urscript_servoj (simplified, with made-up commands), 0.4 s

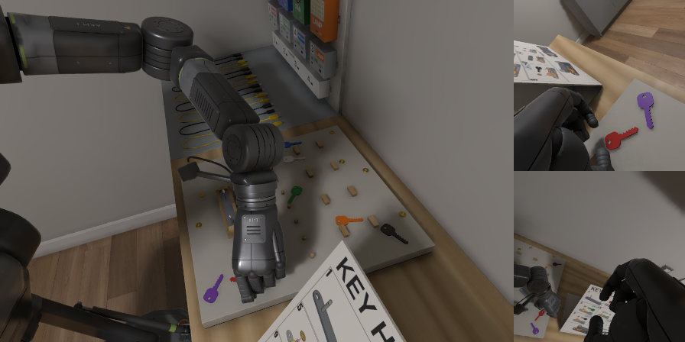R joints 134 7 -68 92 -82 113 -93, 299 46 563, 0 0 -100, 100 0 0, 11, tips 18 29 106, 17 65 108, 6 44 74, -10 40 66, -21 39 60. L joints 67 34 -88 93 95 -51 -44, 413 37 46, 0 0 -100, 7 100 0, 16, tips 17 -25 106, 17 -68 107, 6 -43 74, -10 -40 66, -22 -39 60. Torso joints 378. Base. Camera 472 -204 533, -8 71 -70, 99 -1 -12
right: servoj([2.3429, 0.1264, -1.1792, 1.5992, -1.4230, 1.9738, -1.6151])
right: rq_move(226)
right: set_thumb([0.018, 0.029, 0.106])
right: set_index([0.017, 0.065, 0.108])
right: set_middle([0.006, 0.044, 0.074])
right: set_ring([-0.010, 0.040, 0.066])
right: set_little([-0.021, 0.039, 0.060])
left: servoj([1.1710, 0.5914, -1.5355, 1.6259, 1.6621, -0.8900, -0.7734])
left: rq_move(213)
left: set_thumb([0.017, -0.025, 0.106])
left: set_index([0.017, -0.068, 0.107])
left: set_middle([0.006, -0.043, 0.074])
left: set_ring([-0.010, -0.040, 0.066])
left: set_little([-0.022, -0.039, 0.060])
set_torso([0.378])
set_base([0.000, 0.000, 0.0000])

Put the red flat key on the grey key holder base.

right: rq_move(225)
right: set_thumb([0.018, 0.028, 0.106])
right: set_middle([0.006, 0.044, 0.075])
right: set_ring([-0.010, 0.041, 0.066])
right: set_little([-0.020, 0.039, 0.060])
left: servoj([1.1638, 0.5887, -1.5381, 1.6199, 1.6529, -0.8811, -0.7631])
left: rq_move(212)
left: set_middle([0.006, -0.044, 0.075])
left: set_ring([-0.010, -0.040, 0.065])
left: set_little([-0.021, -0.039, 0.059])
set_base([0.000, 0.000, -0.0001])
